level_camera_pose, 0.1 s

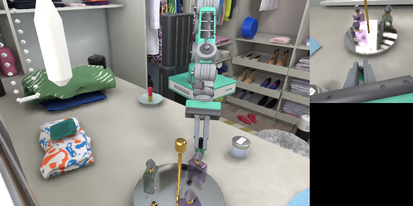R 136 423 538, -15 62 -77, -98 0 18, 12. Camera 475, 0 45 89, 100 1 0
R534606384485562423402500518012

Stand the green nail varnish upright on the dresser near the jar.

R534605384485562423402500518000
